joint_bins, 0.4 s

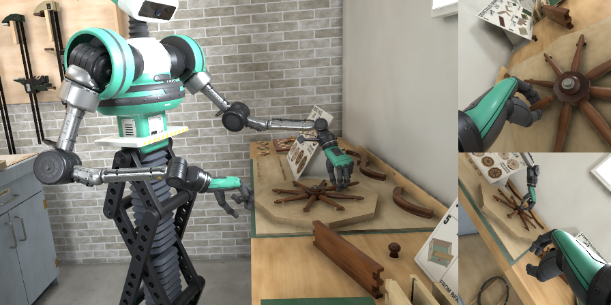R joints -22 22 -11 118 50 -38 -50, 368 -102 946, 36 20 -91, 58 71 39, 26, tips 15 26 124, 24 67 125, 6 67 125, -10 40 66, -21 39 60. L joints 31 19 -7 56 49 -63 -58, 572 271 909, 3 2 -100, -72 69 -1, 15, tips 14 -31 124, 23 -61 126, 7 -61 125, -10 -42 59, -21 -40 54. Torso joints 446. Base. Camera 775 -974 1344, -43 87 -23, 90 43 -7

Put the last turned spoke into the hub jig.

128 128 128 128 128 128 128 69 128 128 128 128 128 128 128 128 128 128 128 128 128 128 128 124 127 128 130 127 130 128 0 128 128 128 128 128 128 128 128 128 128 128 128 128 128 128 128 128 128 128
